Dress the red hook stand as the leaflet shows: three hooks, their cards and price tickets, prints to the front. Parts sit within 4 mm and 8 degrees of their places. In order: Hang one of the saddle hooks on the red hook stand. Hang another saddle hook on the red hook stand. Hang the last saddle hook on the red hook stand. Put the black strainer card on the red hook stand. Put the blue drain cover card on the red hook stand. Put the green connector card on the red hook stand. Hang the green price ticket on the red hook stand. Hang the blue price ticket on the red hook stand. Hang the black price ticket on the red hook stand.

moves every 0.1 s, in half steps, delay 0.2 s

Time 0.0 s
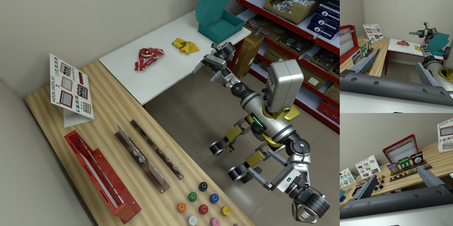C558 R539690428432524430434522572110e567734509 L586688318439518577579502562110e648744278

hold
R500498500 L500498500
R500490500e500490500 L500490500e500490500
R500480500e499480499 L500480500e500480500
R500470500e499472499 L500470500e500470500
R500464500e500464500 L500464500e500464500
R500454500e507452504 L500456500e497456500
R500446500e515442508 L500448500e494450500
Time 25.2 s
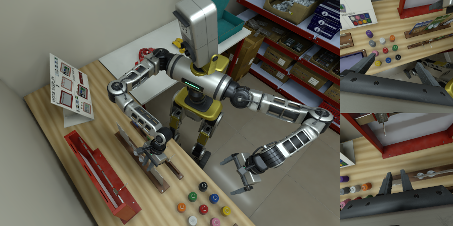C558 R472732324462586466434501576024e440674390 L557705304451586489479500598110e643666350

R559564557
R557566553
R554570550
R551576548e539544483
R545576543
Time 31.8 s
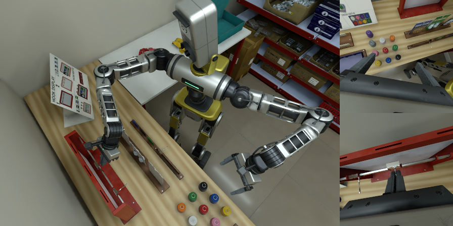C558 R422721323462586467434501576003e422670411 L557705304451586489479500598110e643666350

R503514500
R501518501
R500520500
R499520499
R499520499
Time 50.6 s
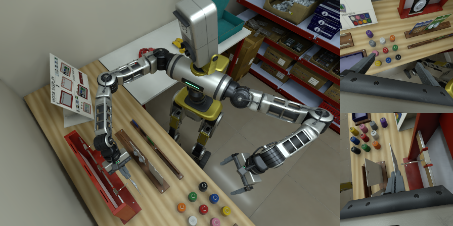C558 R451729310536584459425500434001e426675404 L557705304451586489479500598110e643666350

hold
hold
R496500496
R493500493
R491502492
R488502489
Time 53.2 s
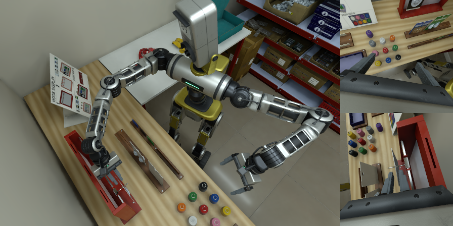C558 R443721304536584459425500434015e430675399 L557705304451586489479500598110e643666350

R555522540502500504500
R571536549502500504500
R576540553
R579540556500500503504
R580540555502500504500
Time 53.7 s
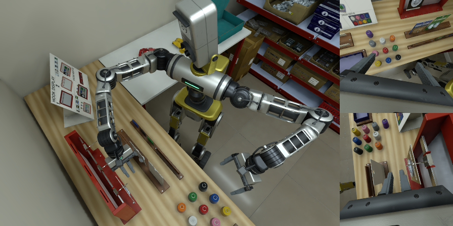C558 R457725314533585459424498434018e425670406 L557705304451586489479500598110e643666350

R574540549
R564540543501500501500e505490494
R543536530e507490493
R519530514e505502491
R503520505501500501503e501508496
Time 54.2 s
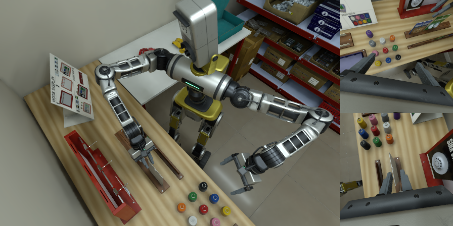C558 R476736327531586460424497435022e424668409 L557705304451586489479500598110e643666350

R500510500
hold
hold
hold
hold
R499510501
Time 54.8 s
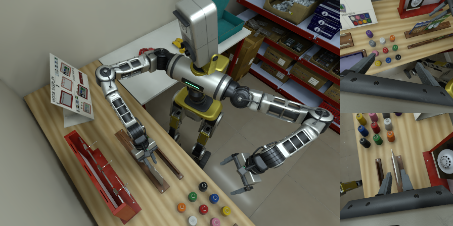C558 R477740328530587460424497435025e424668408 L557705304451586489479500598110e643666350

R499520501499498499500
R499530499
R499536499
R500532500
R500522500
R500510500
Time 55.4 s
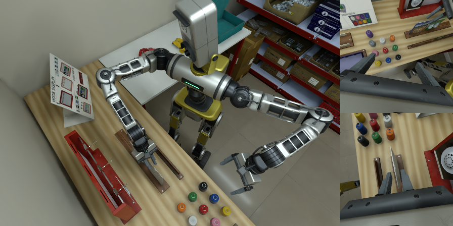C558 R477745328531586460425497434025e424672407 L557705304451586489479500598110e643666350

R500504500
hold
R500500500499500501475
hold
R500500500500500500500
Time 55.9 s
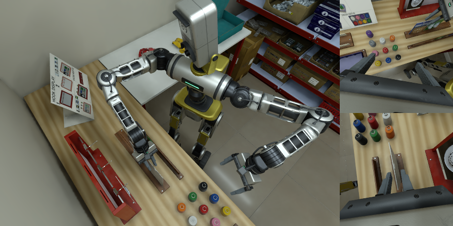C558 R477749328531586460425497434025e424673406 L557705304451586489479500598110e643666350

hold
hold
hold
R500490500
R499480501
R489470498
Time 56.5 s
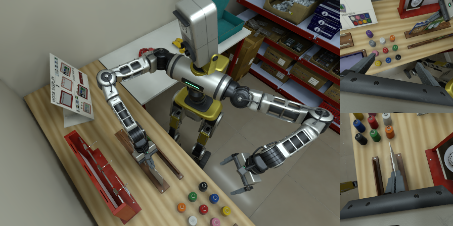C558 R477749328531586460425496434001e424673406 L557705304451586489479500598110e643666350

R474468496
R448468492501500499500
R427468492503500497500
R415468497503500497500
R408468504503500497500
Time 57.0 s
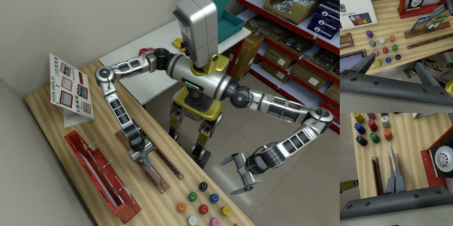C558 R471741327531586460425497434001e422671410 L557705304451586489479500598110e643666350

R407470514
R411472525501500499500
R413474535e482494548
R417476539e483494549
R428484530e488500538
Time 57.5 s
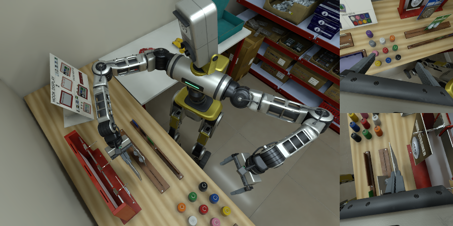C558 R447733330533586462425500434001e417673421 L557705304451586489479500598110e643666350

R440490514e495502514
R460496500
R478498491
R491498492
hold
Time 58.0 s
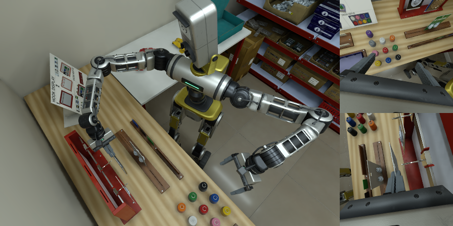C558 R429729336533586462425500434001e414672429 L557706304451586489479500598110e643667350

hold
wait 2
R496502496
R491504492
R489504488
R485502487
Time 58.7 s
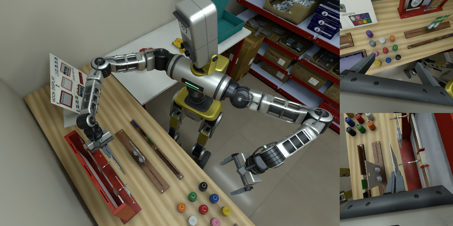C558 R427729335533586462425500434001e415673427 L557705304451586489479500598110e643667350

R482500484
R481502483
R484504485
R488506489
R493502493
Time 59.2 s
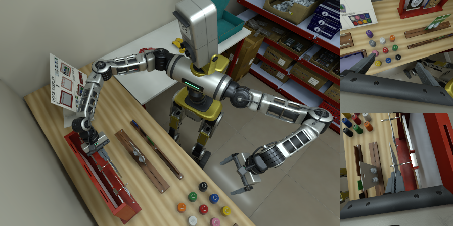C558 R423730331533586462425500434001e416674423 L557705304451586489479500598110e643667350

hold
hold
hold
R500500500500500500514
hold
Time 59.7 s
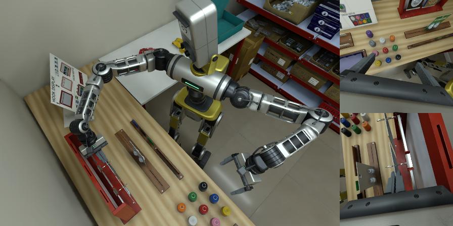C558 R422731330533586462425500434001e417675421 L557705304451586489479500598110e643667350

hold
hold
R500494500
R499482501
R497462503
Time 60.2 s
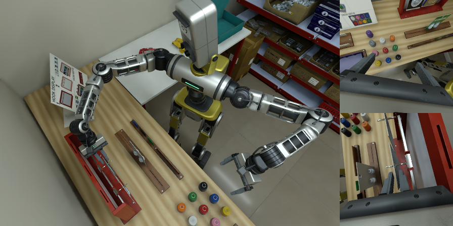C558 R422731330533586462425500434015e417675421 L557705304451586489479500598110e643667350

R497446503
R506450505
R519470512
R541498520501500499503
R563522526
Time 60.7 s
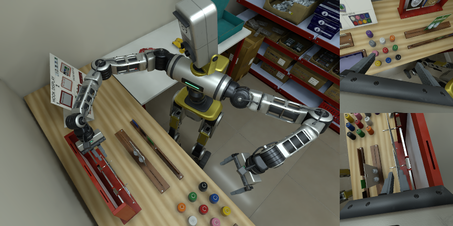C558 R422720331533586462425500434015e417671422 L557705304451586489479500598110e643667350

R580536530e490498529
R587542534e493496523
R587542537501500499504
R587542537
R580540533501500499500
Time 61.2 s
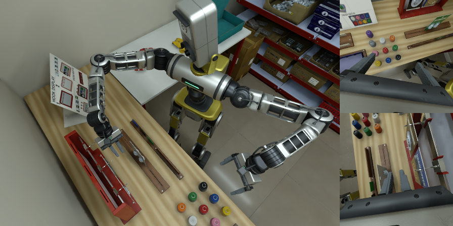C558 R444728339534587463425501434022e414670430 L557705304451586489479500598110e643666350

R570540527
R548536518501500499500
R522530509
R506520502
hold
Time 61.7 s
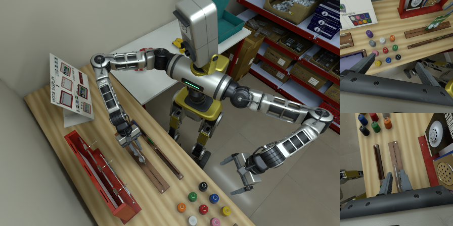C558 R459738345534587463424502435022e414671430 L557705304451586489479500598110e643666350

hold
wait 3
R497510500
R497522500
R499532501
R499534501
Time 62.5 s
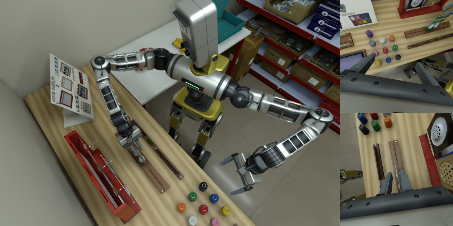C558 R459741345534586463424502435022e414673429 L557705304451586489479500598110e643666350

R500530500
R500524500
R500512500
hold
hold
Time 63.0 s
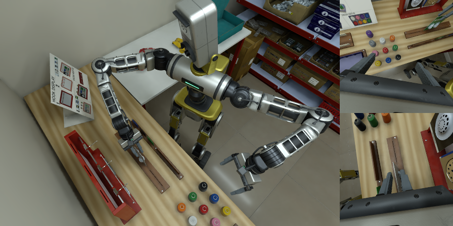C558 R459748345534587464424503435022e414676428 L557705304451586489479500598110e643666350

R500500500500500500478
hold
hold
hold
hold
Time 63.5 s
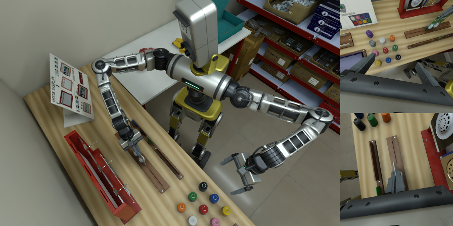C558 R459748346535586464424503434001e414676428 L557705304451586489479500598110e643666350

hold
R500490500
R497480500
R485472502
R468468506e494482524
R440466511
R419468516499500501500
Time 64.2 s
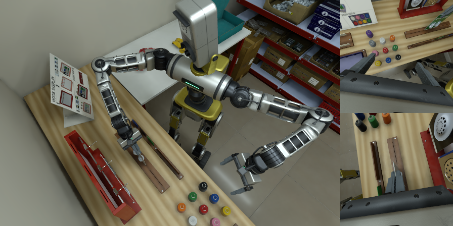C558 R458745346535587464425503434001e414675430 L557705304451586489479500598110e643666350

R408468520
R406466521
R405466520500500503500
R406468519
R413472511499500501500
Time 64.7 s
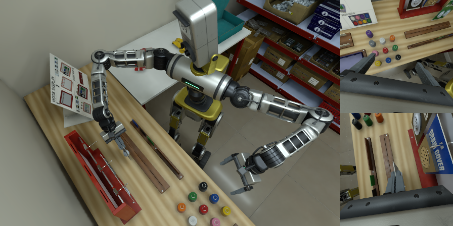C558 R437736350534586463424502435001e412673441 L557705304451586489479500598110e643666350

R425478500
R448488492
R474496487
R490500491
hold
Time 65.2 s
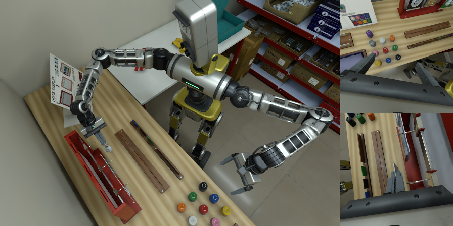C558 R415729352533586462424500435001e412674443 L557705304451586489479500598110e643666350

hold
hold
hold
R496502496e501492493
R491502492
R488502487
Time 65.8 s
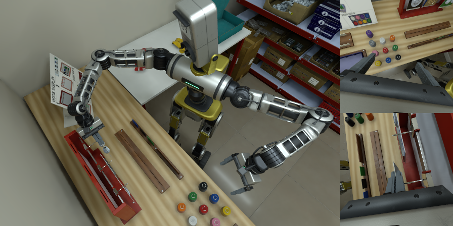C558 R414729351533587462424500435001e412674442 L557705304451586489479500598110e643666350

R484502485
R481502483
R479504481
R482506484
R487506488
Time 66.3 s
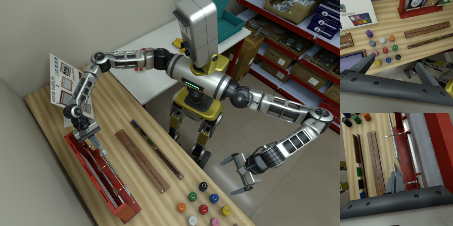C558 R409730347533587462424500434001e413674436 L557705304451586489479500598110e643666350

R493502493
R497500497
hold
hold
R500500500500500500514
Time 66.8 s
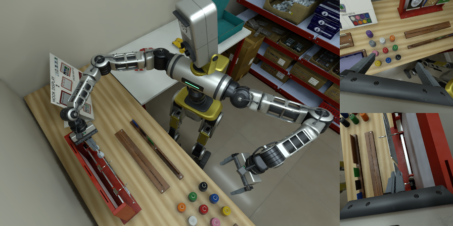C558 R407731345533587462424500434001e413674433 L557705304451586489479500598110e643666350

hold
hold
hold
R500494500
R500484500
R499468501
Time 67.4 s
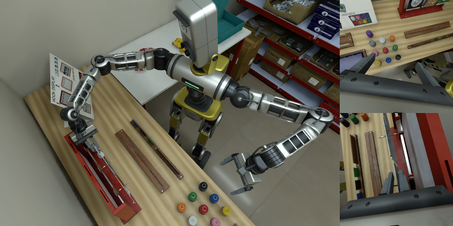C558 R407731345533587462424500434015e413674433 L557705304451586489479500598110e643666350

R497452503
R498440511
R502436525
R505436537
R507442546
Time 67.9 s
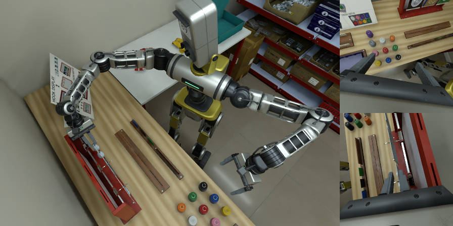C558 R407719347533587462424500435015e413671435 L557705304451586489479500598110e643666350

R507456543
R505472531
R502484515
hold
hold
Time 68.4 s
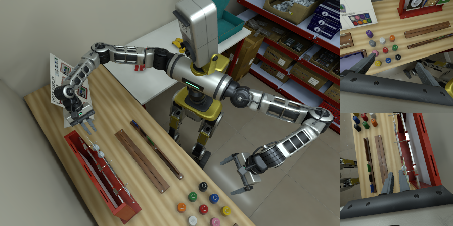C558 R408707357533587462424500435015e412667446 L557705304451586489479500598110e643666350

hold
B500500497
B500500488
B499500476
R499500504 B499500464
R499500504 L499500501 B499500453
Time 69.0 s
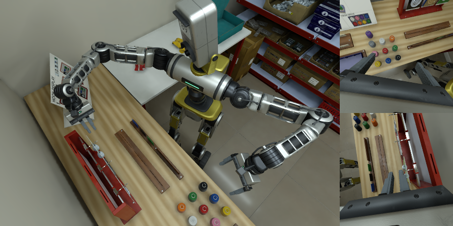C558 R407706359532587462424500436015e413666448 L555705303450586490480500598110e642666349

L497500500 B499500443
L497500500 B499500435
R499500501 B498500430
B498500426
B498500424
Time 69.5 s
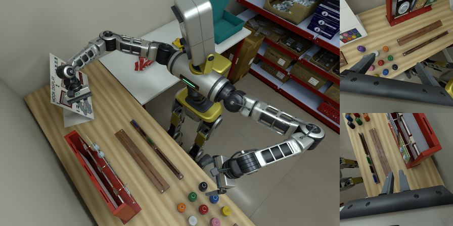C558 R397706386525587456413500451015e419666472 L531706303450586500499500600110e625667331

B499500424
B499500426
B498500431
B498500438
B499500446
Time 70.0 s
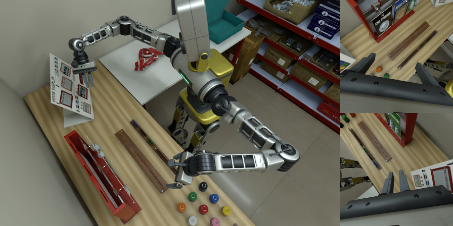C558 R391706428511587451403500478015e437666505 L497705311452586514527500596110e595667312

B499501456
B499500468
R501500499 L501500499 B500500480
R500500497 B500500491
R498500496 L501500499
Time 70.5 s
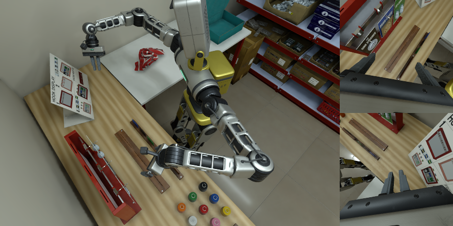C558 R394706457502586450400500496015e454666523 L476706322455586523545500589110e572667304

hold
hold
hold
hold
hold
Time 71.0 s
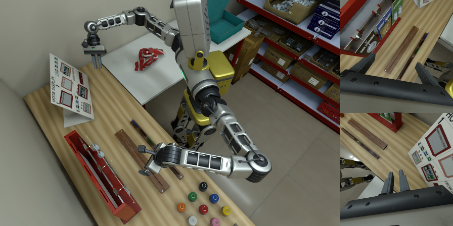C558 R395706459501587450400500498015e455666524 L475705323455586523546500589110e571666304

L493508505500496500497
L484518512501490499489
L469534523504482496500
L458548532502474494492
L453558538502466494500
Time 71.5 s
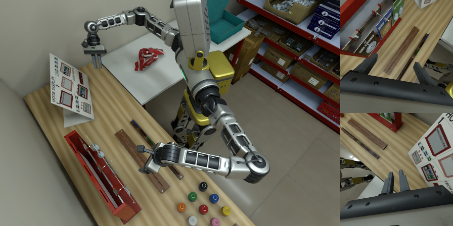C558 R395706459501587450400500498015e455666524 L473707324455586522543499590099e569668303

L453560544503464497493
L459560549503464497500
L465560549503462497495
L472560550501462499500
L481560552499464499496
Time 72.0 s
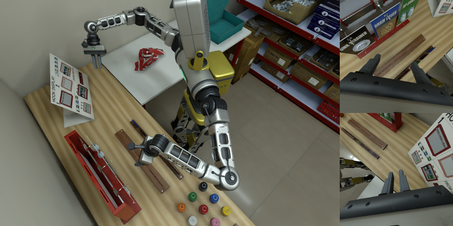C558 R395706459501587450400500498015e455666524 L462722335454588511515495599084e550695300

L489558555497464500500
L495556557499464501497
L502556558499464501500
L509556559496464502500
L515554561495464503500e453542541
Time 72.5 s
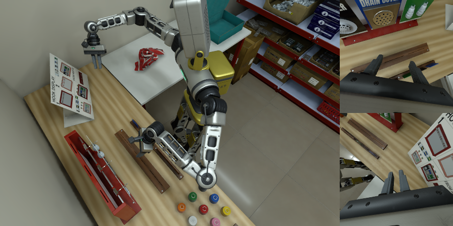C558 R395706459501587450400500498015e455666524 L457739350453588495480495598072e535713308

L522554562495464503500e447524536
L529552563493464505500e443518538
L535552563493464505500e439520545
L532550555493470505500e446514543
L527548542495476503500e453504536
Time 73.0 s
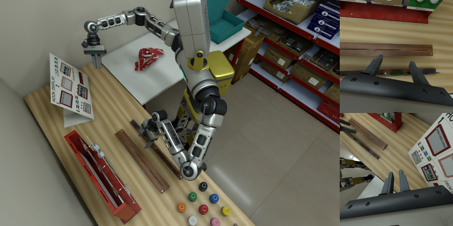C558 R395706459501587450400500498015e455666524 L462754367456586475449498586072e521724320

L516540525e469496518
L506530508500496500500e486494504
L501516501
L500504500501500499500
hold
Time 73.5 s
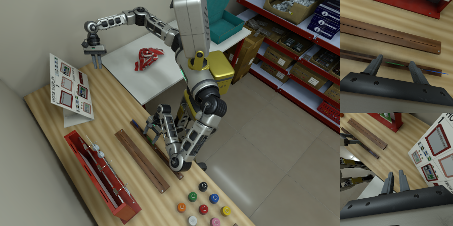C558 R395706459501587450400500498015e455666524 L468765376459584464434500575072e511725327

hold
hold
L501512501e496496499
L503526503e493490496
L503536500e490488496
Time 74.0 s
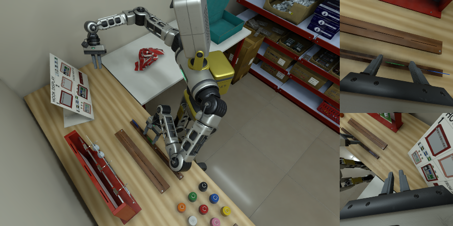C558 R395706459501587450400500498015e455666525 L468766376459584464434500575072e511725327

L503540500e487488497
L503536500e489490498
L500526500e492492501
L500514500e496496502
hold
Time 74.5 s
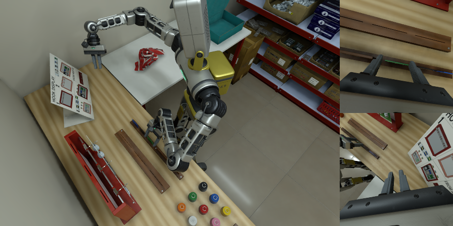C558 R395706459501587450400500498015e455666524 L468775376459584464434500575072e508722326

L500500500
L500500500500500500483
hold
hold
hold
hold
